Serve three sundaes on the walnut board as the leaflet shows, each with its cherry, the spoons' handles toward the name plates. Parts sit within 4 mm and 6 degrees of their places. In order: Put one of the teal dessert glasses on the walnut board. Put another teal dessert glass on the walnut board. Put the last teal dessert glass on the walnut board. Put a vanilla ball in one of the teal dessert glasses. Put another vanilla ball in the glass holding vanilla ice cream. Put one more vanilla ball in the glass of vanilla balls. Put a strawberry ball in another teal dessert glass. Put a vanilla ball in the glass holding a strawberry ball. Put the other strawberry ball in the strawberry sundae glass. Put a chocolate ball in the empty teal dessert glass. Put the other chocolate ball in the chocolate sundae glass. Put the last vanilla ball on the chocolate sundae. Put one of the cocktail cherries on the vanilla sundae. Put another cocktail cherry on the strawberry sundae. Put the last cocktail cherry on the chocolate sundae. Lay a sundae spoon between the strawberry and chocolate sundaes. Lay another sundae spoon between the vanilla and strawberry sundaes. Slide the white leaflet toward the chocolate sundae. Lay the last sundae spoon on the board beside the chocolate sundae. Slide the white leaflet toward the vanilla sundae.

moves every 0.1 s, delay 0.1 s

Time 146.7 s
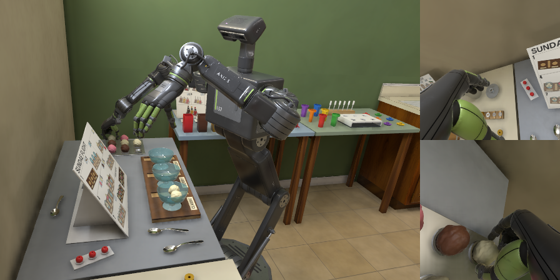C522 R376673654508596528400509497025t515519625i515575626m506543574r490540566l478539559e449577676 L467579461499600500576501565096t515512623i521394624m504394625r487393622l472396602e552565456

Rt500500499i500498500
Rt501505499i501494499m500500499r500500499
Rt501509498i501490498m500500497r500500497l501501498
Rt501512498i501488497
Rm500500497r500500497l501501497
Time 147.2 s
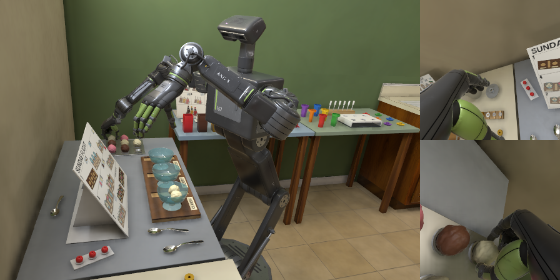C522 R376673654508596528400509497023t515520624i515572625m506543572r490540564l479540558e448577676 L467579461499600500576501565096t515512623i521394624m504394625r487393622l472396602e552565456

R502491500t500512498i501488498m500500497r500500497
R502481499m500500497l500500498
R506470493500497500500m500500497r500500497l500500498
R513464483501493500500
R522469467500487500500m500500497r500501497l500501498
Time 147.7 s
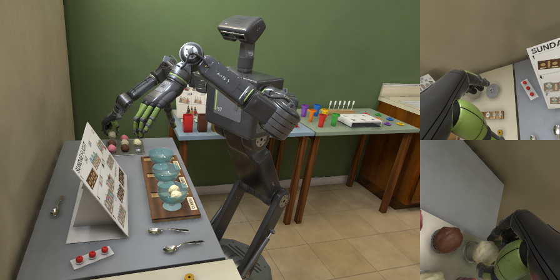C522 R378664652507596528401509494023t515520624i515571626m506543568r490540560l479540555e452576679 L467579461499600500576501565096t515512623i521394624m504394625r487393622l472396602e552565456

R530479454500482500500e512500508 Le499500500
R535485447500480500500m500500497r500501498l500501498e507502505
R535486446500479500500e502501501
R536487446500479499500e497501498
R535487446500479499500m500501499r499501499l500501499
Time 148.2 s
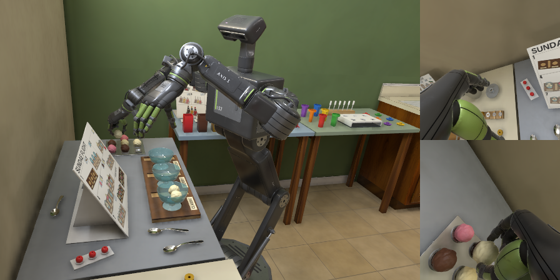C522 R394654627496596529408508461023t515520624i515571626m506543564r490541557l478541552e458575683 L467579461499600500576501565096t515512623i521394624m504394625r487393622l472396602e552565456

R535487446500479500500
R536487446499479500500
R536488447500479499500
R535489447500479499500
R535490447500479500500
